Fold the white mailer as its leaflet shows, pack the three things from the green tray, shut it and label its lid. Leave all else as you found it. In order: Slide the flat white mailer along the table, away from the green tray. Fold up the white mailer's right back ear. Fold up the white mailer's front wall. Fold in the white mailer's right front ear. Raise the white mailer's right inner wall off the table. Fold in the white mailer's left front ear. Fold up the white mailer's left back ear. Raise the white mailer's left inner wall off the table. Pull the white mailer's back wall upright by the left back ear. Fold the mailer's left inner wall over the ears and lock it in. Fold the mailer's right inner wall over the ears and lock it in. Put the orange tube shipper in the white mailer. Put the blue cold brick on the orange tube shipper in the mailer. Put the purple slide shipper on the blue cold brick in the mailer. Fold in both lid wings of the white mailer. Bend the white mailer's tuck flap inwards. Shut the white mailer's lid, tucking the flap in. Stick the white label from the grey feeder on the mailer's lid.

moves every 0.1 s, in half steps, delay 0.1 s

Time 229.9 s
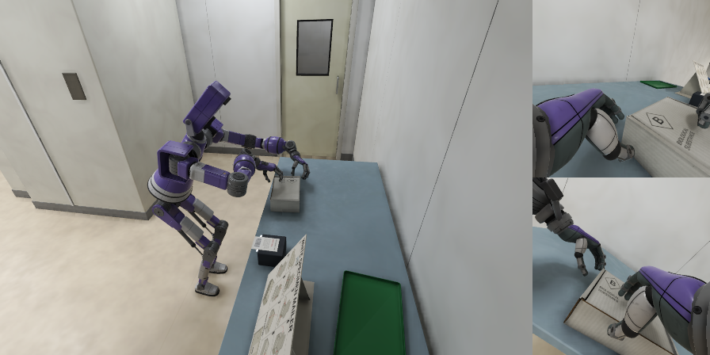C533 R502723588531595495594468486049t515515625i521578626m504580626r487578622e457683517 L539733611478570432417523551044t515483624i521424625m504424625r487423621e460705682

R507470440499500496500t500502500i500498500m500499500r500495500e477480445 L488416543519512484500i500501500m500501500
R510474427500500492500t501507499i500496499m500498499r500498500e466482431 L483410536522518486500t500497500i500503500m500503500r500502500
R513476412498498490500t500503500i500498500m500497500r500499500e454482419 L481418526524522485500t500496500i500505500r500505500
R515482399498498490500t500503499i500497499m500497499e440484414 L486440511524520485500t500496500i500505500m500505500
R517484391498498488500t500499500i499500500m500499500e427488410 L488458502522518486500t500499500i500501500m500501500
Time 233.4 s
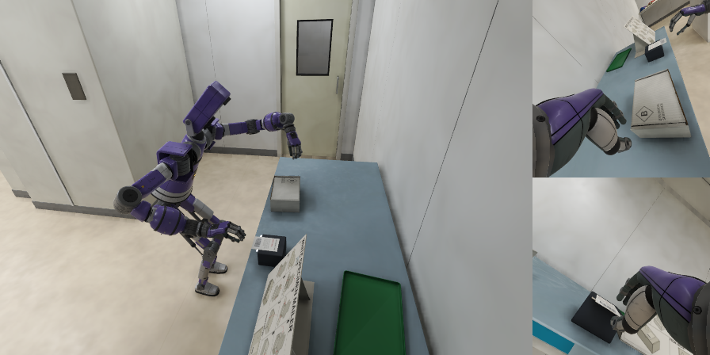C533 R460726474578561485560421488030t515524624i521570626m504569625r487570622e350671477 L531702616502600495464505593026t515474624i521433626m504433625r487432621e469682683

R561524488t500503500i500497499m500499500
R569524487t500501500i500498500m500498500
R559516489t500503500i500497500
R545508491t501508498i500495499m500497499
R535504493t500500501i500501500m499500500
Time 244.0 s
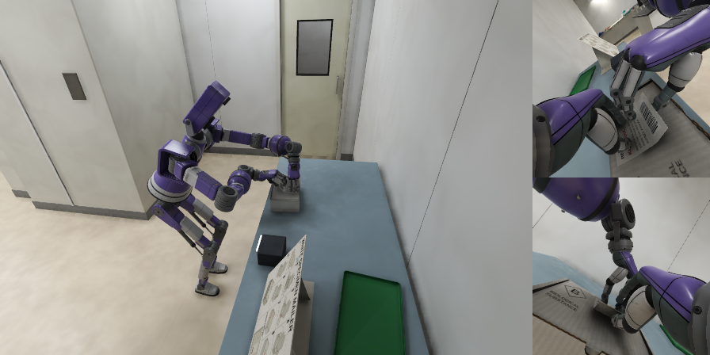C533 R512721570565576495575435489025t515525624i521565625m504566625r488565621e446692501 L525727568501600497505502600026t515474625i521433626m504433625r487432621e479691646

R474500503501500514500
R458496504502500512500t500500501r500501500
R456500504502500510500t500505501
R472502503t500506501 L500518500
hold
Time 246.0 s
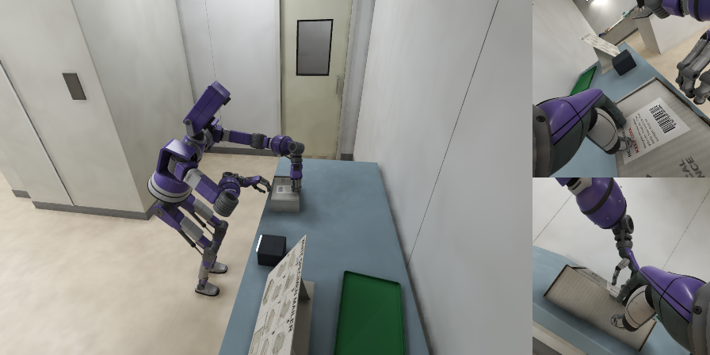C533 R490735574569572494571431490024t515527625i521566625m504566625r488567621e443704505 L528727568500600497506503600025t517473625i521433626m504433625r487432621e480689642

R514518497e496506503 L502518500t497501500
L500518500
R504504499m499500501 L494518501t497501500
L484518503t497501500
L473518505
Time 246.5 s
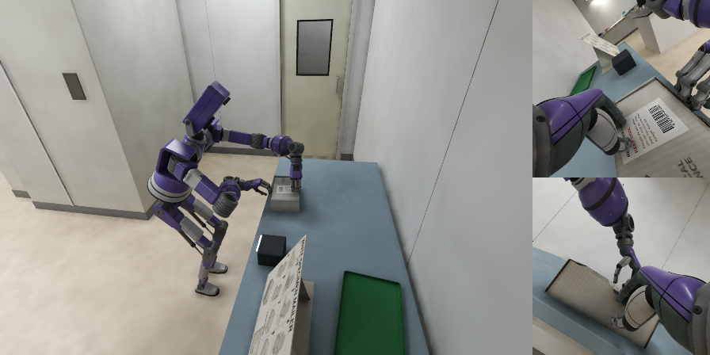C533 R491736574571570494569429490024t515527625i521566625m504567625r488567621e443704505 L527727568501600497506503600025t512473624i521433626m504433625r487432621e480690643

L460518506
L451518508t505502501
L445518509t507503501
L445518509t508503502
L444518507t509503502
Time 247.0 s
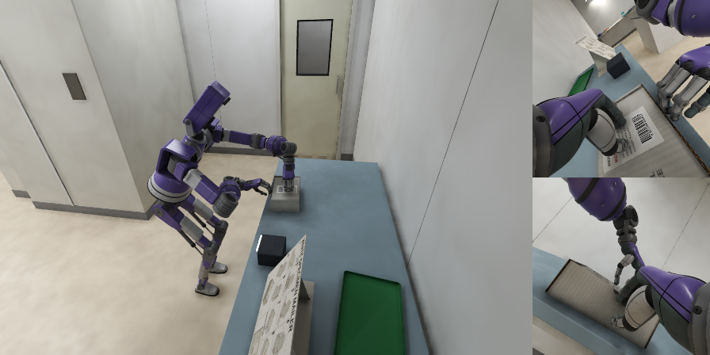C533 R491736574571570494569429490024t515527625i521566625m504566625r488567621e443704505 L516727569502600497506503600024t508472623i521433626m504433625r487432621e478694653

L449518508t511504502
L454518507t512504502
L466518505t512504502e492508522
L476518505t511504501
L484518503
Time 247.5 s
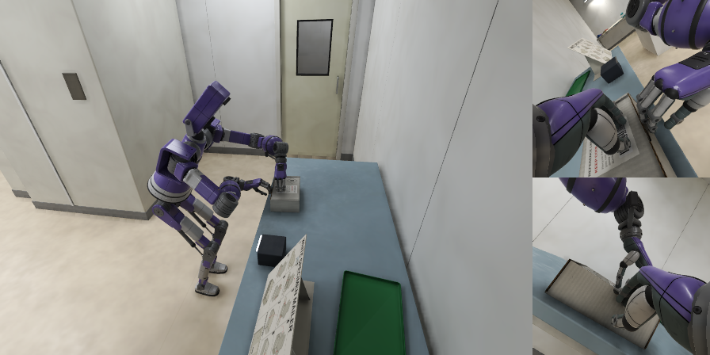C533 R491736574571570494569429490024t515527625i521566625m504566625r488567621e443704505 L507728570502600497506503600024t514472624i521433626m504433625r487432621e476696658

Lt509505501
Rm501500500
Lt506504501
Lt504504501
Lt502504501
hold
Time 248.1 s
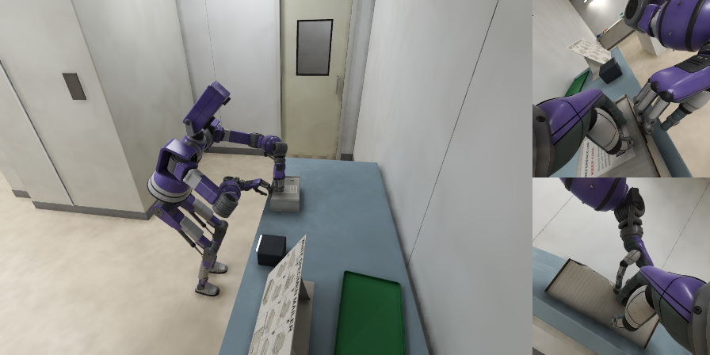C533 R491737574571570494569429490024t515527625i521566625m504566625r488567621e443704505 L505728570501600497506503600026t520474624i521433626m504433625r487432621e476696659

Rm499501501 Lt500503501
Lt499503501
R502502500 L500514502t498503501
R492498502 L500502502t497503501
R484492501t500498500i500502500m500504500r500502500e489512498 L500486502t497506501i500497500m500497500r500497500
R482484501t500492500i500508500m500508500r500508500e487514496 L500472502t496513500i500492500m500491500r500492500
R488474500498500502500t500488500i500513500m500512500r500512500e491508494 L500462502t498513499i500487500m500486500r500487500
R498450498498502511500t500490500e498494492 L501464504500498500500t499514499i500484500m500483500r500485500
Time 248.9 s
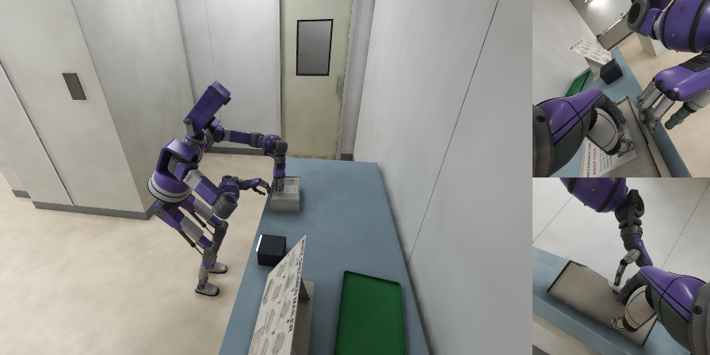C533 R488734574571571494570429490034t515522625i521571625m504572626r488572621e441706505 L505724571500600497506503600041t516483625i521427626m504427625r487426622e477694659

R509430494500502520500t500500499i500499500m500499500r500499500e508474490 L504466509500496500500t500511500i500486500m500486500r500486500
R515422491500502522500t500498500i500501500m500501499r500501500e516458489 L508466519500494500500
R514430487498500521500t500493500i500507500m500507499r500507500e518454488 L509468527498492500500t500503500
R521440482500500518500t500487500i500514500m500514500r500514500e511456484 L511468537498490500500
R530450476501500514500i500510500e502458477 L513472546498486500500
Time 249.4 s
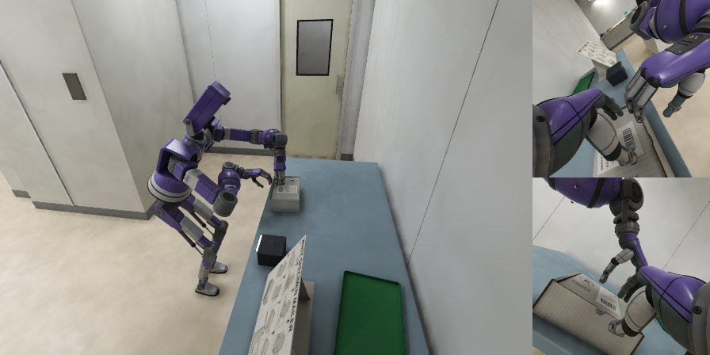C533 R490719572559580493580440490049t515515625i521579625m504579625r488579622e444699503 L507716574500600496502504600070t515496625i521411626m504411625r487410622e477690662

R541456468502500512500e492458471 L519470553498484500500
R549460460502500510500e485460464 L520470559498482500500
R560466452502500510500e481464463 L521472567498480500500
R567472444500500508500e476468462 L525472575498478498500
R575480436501500506500e475470468 L528474582498476498500
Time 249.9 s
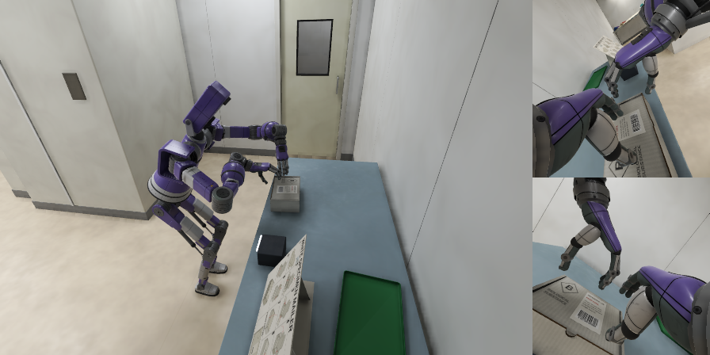C533 R502707562549587494586451489069t515505624i521589626m504590626r488590621e440687493 L512707591501600494485506599070t515496625i521411626m504410625r487410622e472686676

R576486438 L529474586498474500500
R549494458 L531476594496472501500
R517498484500500500500 L530478592496474499500
R502500500 L518486560498482500500
L506496521
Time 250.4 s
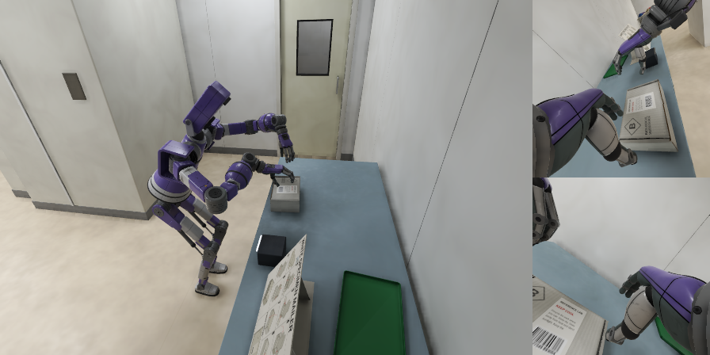C533 R515705552547588494588453489069t515505624i521589626m504590626r488590621e437684489 L520701613504600492462509592070t515496625i521411626m504410625r487410622e464684690

L502500500
hold
hold
hold
R498500502
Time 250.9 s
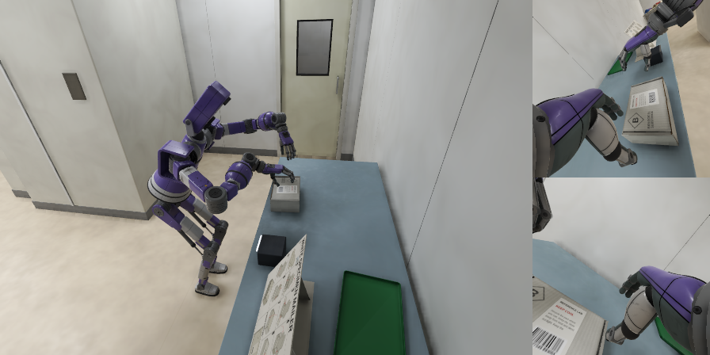C533 R515705552547588494588453489069t515505624i521589626m504590626r488590621e437684489 L520700614503600492461509592070t515496625i521411626m504410625r487410622e464683689

R498502502
hold
hold
hold
hold
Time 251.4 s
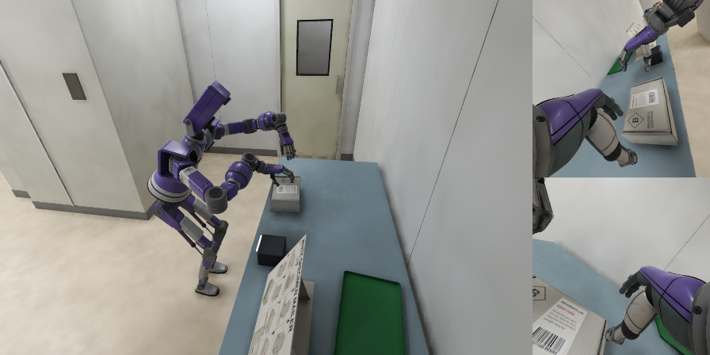C533 R514705552547588494588453489069t515505624i521589626m504590626r488590621e437684489 L520700614503600492461509592070t515496625i521411626m504410625r487410622e464683689

hold
hold
hold
hold
hold
